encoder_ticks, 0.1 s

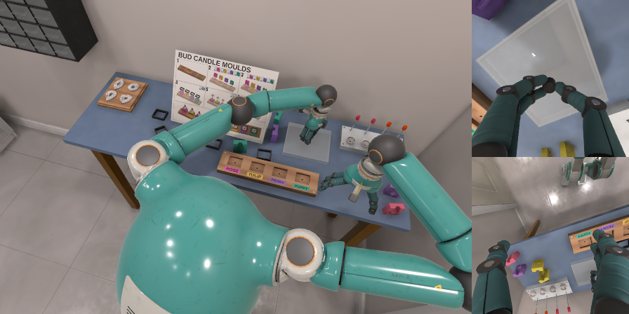R joints 130 103 -68 133 124 -100 -27, 333 -280 211, 0 0 -100, 0 100 0, 126, tips 0 -75 146, 12 74 147, -12 74 147. L joints 120 12 -71 36 -94 92 35, 614 -81 43, 1 0 -100, 97 -26 1, 10, tips 0 15 145, 12 -13 146, -12 -13 146. Torso joints 367. Base. Camera -142 -178 929, 48 28 -83, 53 -84 3
3531,3225,1269,3565,3455,906,1742,126,0,-75,146,12,74,147,-12,74,147,3416,2181,1244,2458,980,3090,2445,10,0,15,145,12,-13,146,-12,-13,146,367,0,0,2048

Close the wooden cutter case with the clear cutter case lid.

3532,3226,1269,3566,3455,906,1742,126,0,-75,146,12,74,147,-12,74,147,3447,2200,1256,2490,995,3125,2467,0,0,-3,137,12,2,140,-12,2,140,367,0,0,2048
